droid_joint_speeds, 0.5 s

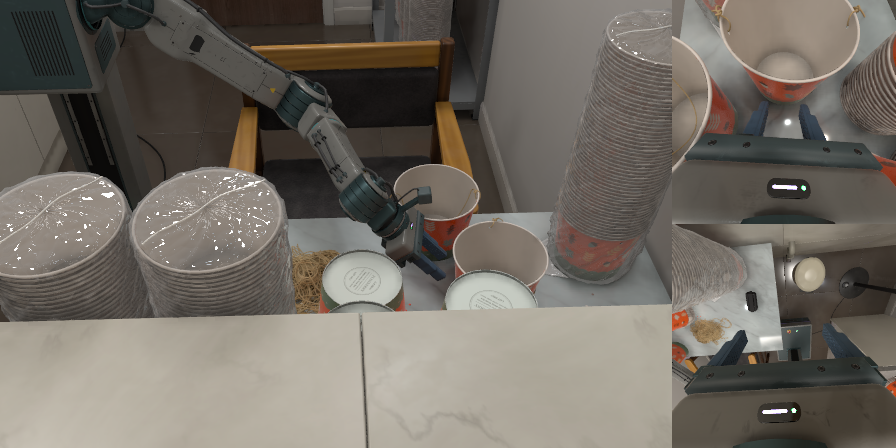R joints 115 -23 3 10 -115 25, 715 61 522, 0 0 -100, 0 -100 0, 110. L joints 19 56 71 13 -78 66, 531 840 93, 12 68 -72, 99 -17 0, 44. Torso joints 672. Camera 1377 656 1028, -72 -1 -70, 1 100 -2

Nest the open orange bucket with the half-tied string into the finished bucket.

[-0.02, 0.00, 0.04, -0.01, -0.02, 0.01, 0.00, -0.03, 0.45, 0.01, 0.94, -0.34, -0.28, 0.70, -0.001]
